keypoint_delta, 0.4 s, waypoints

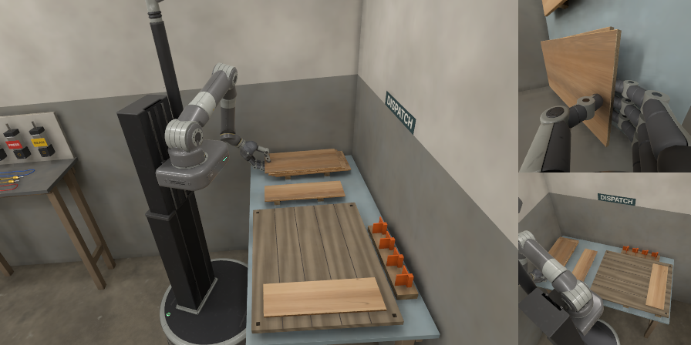R -46 972 1643, 72 70 0, -70 72 0, 8, tips 0 -15 172, 30 16 178, 0 17 178, -30 16 178. Base. Camera 1041, -5 53 84, 100 9 0

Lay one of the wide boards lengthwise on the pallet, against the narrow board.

R500487500493508499503497499t500519492i500483493m500484494r500482493 B500500500
